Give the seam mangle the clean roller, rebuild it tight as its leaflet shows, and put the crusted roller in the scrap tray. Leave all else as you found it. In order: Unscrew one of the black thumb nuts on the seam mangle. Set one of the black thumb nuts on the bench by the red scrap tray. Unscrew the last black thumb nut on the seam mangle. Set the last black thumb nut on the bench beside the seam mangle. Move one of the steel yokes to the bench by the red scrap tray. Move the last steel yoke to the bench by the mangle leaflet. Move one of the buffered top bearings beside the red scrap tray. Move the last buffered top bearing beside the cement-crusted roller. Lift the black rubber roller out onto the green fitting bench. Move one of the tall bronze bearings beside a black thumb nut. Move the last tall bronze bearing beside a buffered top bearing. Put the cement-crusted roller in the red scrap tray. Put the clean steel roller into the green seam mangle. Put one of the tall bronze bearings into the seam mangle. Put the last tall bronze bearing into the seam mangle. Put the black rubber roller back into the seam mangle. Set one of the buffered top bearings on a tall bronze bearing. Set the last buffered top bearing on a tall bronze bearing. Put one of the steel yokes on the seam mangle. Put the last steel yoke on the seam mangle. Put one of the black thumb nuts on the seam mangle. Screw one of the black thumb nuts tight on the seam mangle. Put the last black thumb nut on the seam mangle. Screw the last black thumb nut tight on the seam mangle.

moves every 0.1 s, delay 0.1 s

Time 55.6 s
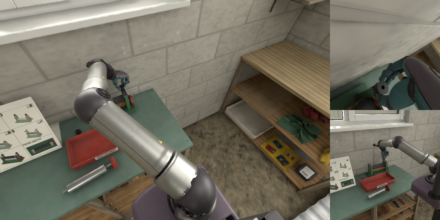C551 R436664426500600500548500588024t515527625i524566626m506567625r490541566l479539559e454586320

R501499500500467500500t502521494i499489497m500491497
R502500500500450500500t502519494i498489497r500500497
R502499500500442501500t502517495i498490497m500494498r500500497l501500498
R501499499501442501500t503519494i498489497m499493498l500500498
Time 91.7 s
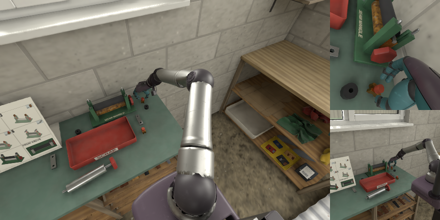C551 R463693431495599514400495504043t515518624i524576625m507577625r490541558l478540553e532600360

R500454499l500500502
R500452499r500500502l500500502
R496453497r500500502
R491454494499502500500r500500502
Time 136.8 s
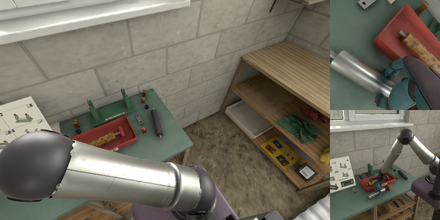C551 R415699309521595476450531581034t515523624i523571625m506572625r490540560l479540555e455564273

R501465511i499482495r500501498l500500498
R502457523
R504459541500501501500
R505464557r500501498l500501499
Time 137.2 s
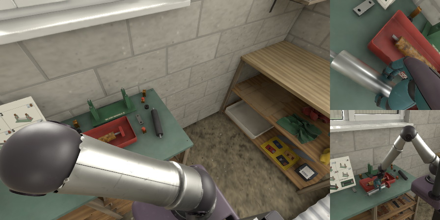C551 R416690312521595476450531581034t515524624i524572626m506572625r490541558l479540552e460558275

R506470567499501501500
R506472571499501501500t502530490i498483495r500501499l500501499
R507473572499502501500
R507473572t502529490m499484494r499502499l500501500
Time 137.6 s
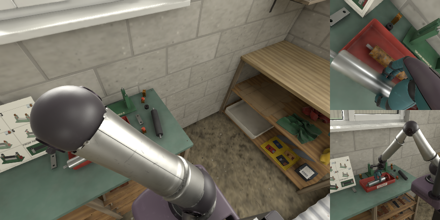C551 R417680333520595475451531581034t515524624i524572626m506572625r490542556l478541551e467554289

R507473572
R507474572500501502500t502528491i498484496l500501500
R507474572
R507473573500502502500
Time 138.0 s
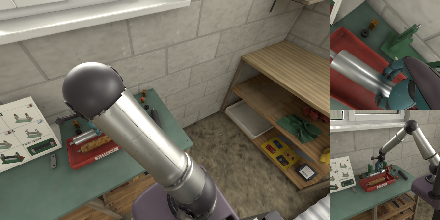C551 R418672357519595474452532582034t515523624i524572625m506572625r489543556l478542551e471554303

R507473572
R507473572500502501500
R507474572
R507474571500501501500
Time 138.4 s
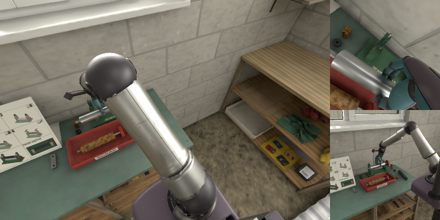C551 R420664381517595474453531583034t515523624i523572626m505572625r489543556l478542551e475558315

R506479565500501502500
R506487557500501502500
R505500542
R503512527500501501500
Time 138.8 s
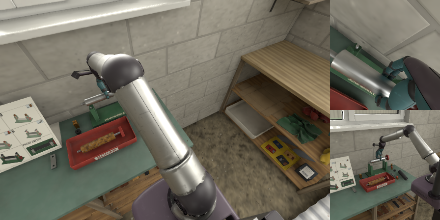C551 R422658403516595473454531583034t515523624i523572626m505572625r489543556l478542551e476567328

R502519513
R501520505
R502513501
R502506500
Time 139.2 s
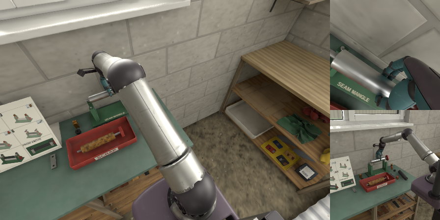C551 R422664410515595472454531583034t515523624i523572626m505572625r489543556l478542551e475574333

hold
hold
hold
R502502499500500501500
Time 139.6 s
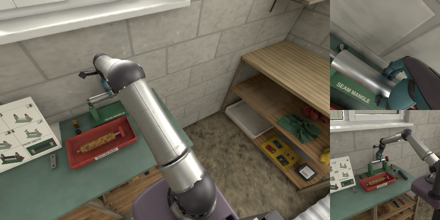C551 R422666410515595473454531583034t515523624i523572626m505572625r489543556l478542551e475575334

R503508499
R503513499
R502515500
R501519500500500501500
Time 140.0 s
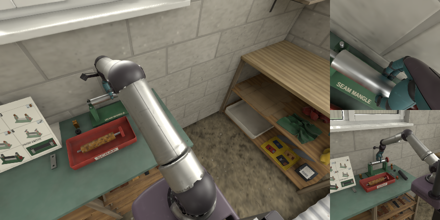C551 R422670410514595472454531583034t515523624i523572626m505572625r489543556l478542551e475576335

R501524499
R502531499
R502536499
R501536500t501528490
